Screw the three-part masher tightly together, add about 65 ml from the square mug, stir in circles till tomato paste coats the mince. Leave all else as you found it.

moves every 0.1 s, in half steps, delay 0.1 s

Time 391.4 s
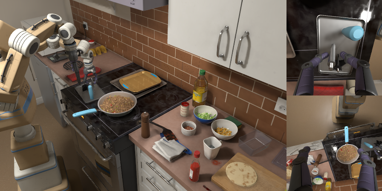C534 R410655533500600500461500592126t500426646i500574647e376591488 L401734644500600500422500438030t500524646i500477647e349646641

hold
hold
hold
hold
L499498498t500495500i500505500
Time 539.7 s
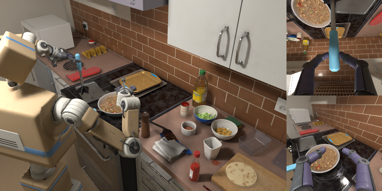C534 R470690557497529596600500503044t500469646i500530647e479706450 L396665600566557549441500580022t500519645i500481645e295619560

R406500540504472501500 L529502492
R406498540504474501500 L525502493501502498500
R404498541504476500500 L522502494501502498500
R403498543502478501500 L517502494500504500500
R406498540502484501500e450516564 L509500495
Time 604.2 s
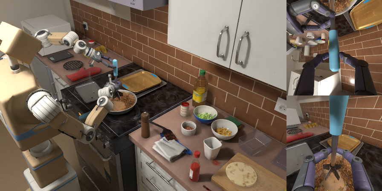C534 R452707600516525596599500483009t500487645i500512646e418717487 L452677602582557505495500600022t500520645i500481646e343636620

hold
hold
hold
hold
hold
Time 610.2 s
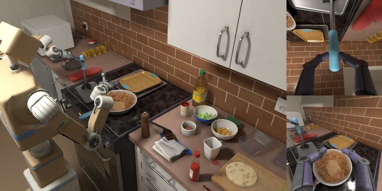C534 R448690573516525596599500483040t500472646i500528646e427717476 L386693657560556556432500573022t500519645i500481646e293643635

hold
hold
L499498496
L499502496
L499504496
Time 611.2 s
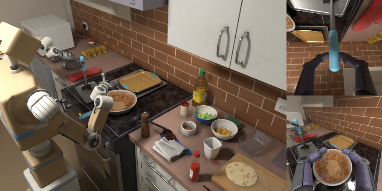C534 R448690573516525596599500483040t500472646i500528646e427717476 L386695657560556557432500573022t500519645i500481646e293644635

L500496497
hold
L501496499
hold
hold
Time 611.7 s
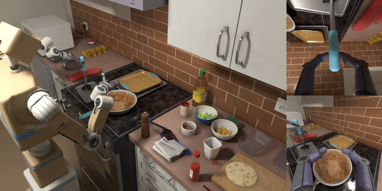C534 R448690573516525596599500483040t500472646i500528646e427717476 L386695657560556557432500573022t500519645i500481646e293645635

hold
hold
hold
hold
hold
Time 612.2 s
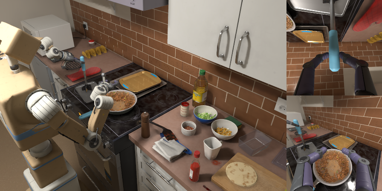C534 R448690573516525596599500483040t500472646i500528646e427717476 L386695657560556556432500573022t500519645i500481646e293645635

hold
hold
hold
hold
hold
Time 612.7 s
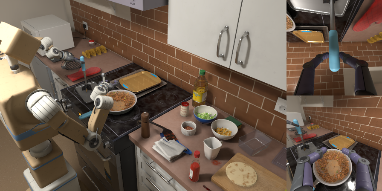C534 R448690573516525596599500483040t500472646i500528646e427717476 L386695657560556556432500573022t500519645i500481646e293645635

hold
hold
hold
hold
hold
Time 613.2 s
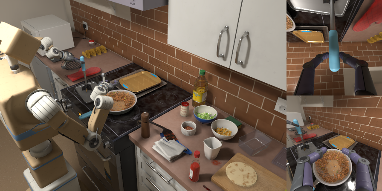C534 R448690573516525596599500483040t500472646i500528646e427717476 L386695657560556556432500573022t500519645i500481646e293645635

hold
hold
hold
Lt500472486i500542474
Lt500486495i500523491
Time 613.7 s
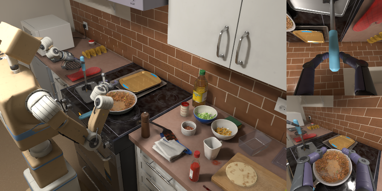C534 R448690573516525596599500483040t500472646i500528646e427717476 L386695657560556556432500573022t500519645i500481646e293645635

L499496496t500501500i500500501
Lt500502500i500498500
Lt500503500i500496500
Lt500511500i500488500
Lt500524500i500474499
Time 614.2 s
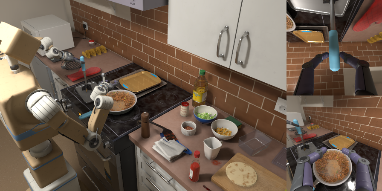C534 R448690573516525596599500483040t500472646i500528646e427717476 L386695657560556556432500573028t500523646i500478646e293644635

Lt500519500i500480500
Li500488500
Li500497500
hold
hold
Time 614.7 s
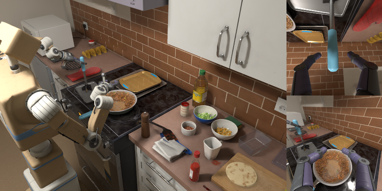C534 R448690573516525596599500483040t500472646i500528646e427717476 L386695657560556556432500573072t500544646i500456647e293645635

hold
hold
hold
L493494490
L482492481
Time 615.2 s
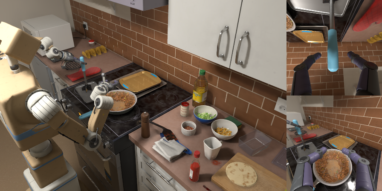C534 R448690573516525596599500483040t500472646i500528646e427717476 L386695657560556556432500573072t500544646i500456646e293644635

L470486471
L462482462
L452476469
L447470487
L446466501
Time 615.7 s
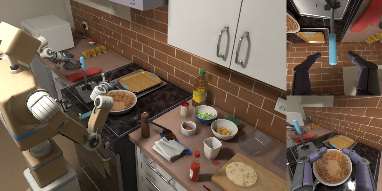C534 R448690573516525596599500484040t500472646i500528646e427717476 L377692650561556556432500573072t500544646i500456646e287643634

L452468510
L457470513
L469476510
L480484505
hold
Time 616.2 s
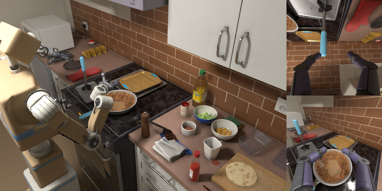C534 R448690573516525596599500484040t500472646i500528646e427717476 L365685653560556556432500573072t500544646i500456646e272645629

hold
L502496496
hold
hold
hold
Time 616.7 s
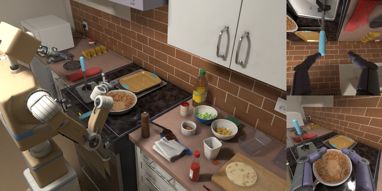C534 R448690573516525596599500483040t500472646i500528646e427717476 L364684653560556556432500573072t500544646i500456646e271645629

hold
hold
hold
hold
hold
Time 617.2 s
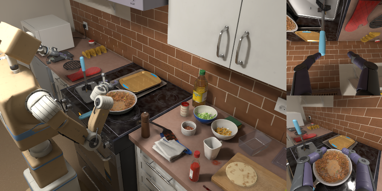C534 R448690573516525596599500483040t500472646i500528646e427717476 L364684653560556556432500573072t500544646i500456646e271645629

hold
hold
hold
hold
hold
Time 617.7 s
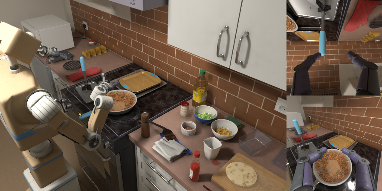C534 R448690573516525596599500483040t500472646i500528646e427717476 L364684653560556556432500573072t500544646i500456646e271645629

hold
hold
hold
hold
hold
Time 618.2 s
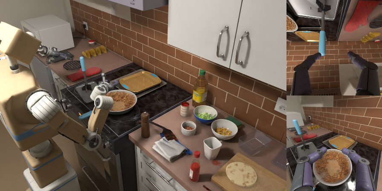C534 R448690573516525596599500483040t500472646i500528646e427717476 L364684653560556556432500573072t500544646i500456646e271645629

hold
hold
hold
hold
hold
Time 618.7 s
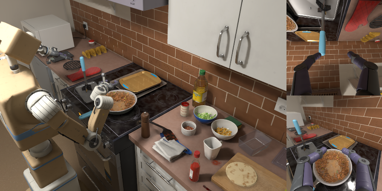C534 R448690573516525596599500483040t500472646i500528646e427717476 L364684653560556556432500573072t500544646i500456646e271645629

hold
hold
hold
hold
hold
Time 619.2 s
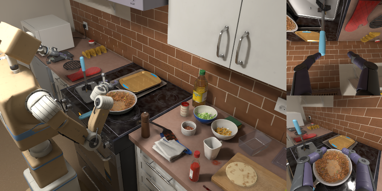C534 R448690573516525596599500483040t500472646i500528646e427717476 L364684653560556556432500573072t500544646i500456646e271645629

hold
hold
hold
hold
hold
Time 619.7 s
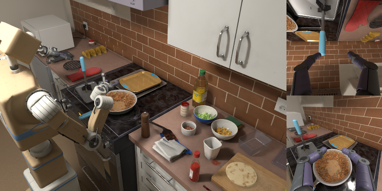C534 R448690573516525596599500483040t500472646i500528646e427717476 L364684653560556556432500573072t500544646i500456646e271645629

hold
hold
hold
hold
hold
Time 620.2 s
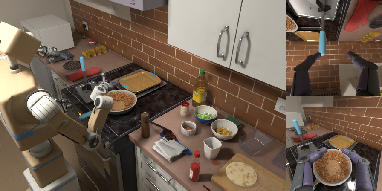C534 R448690573516525596599500483040t500472646i500528646e427717476 L364684653560556556432500573072t500544646i500456646e271645629

hold
hold
hold
hold
hold
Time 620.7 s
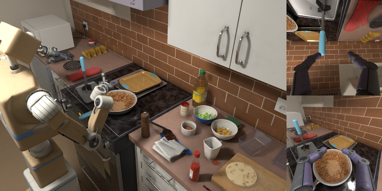C534 R448690573516525596599500483040t500472646i500528646e427717476 L364684653560556556432500573072t500544646i500456646e271645629

hold
hold
hold
hold
hold
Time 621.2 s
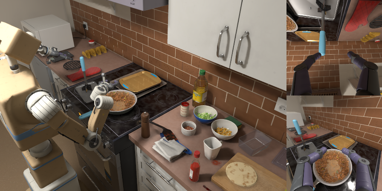C534 R448690573516525596599500483040t500472646i500528646e427717476 L364684653560556556432500573072t500544646i500456646e271645629

hold
hold
hold
hold
hold
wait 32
done
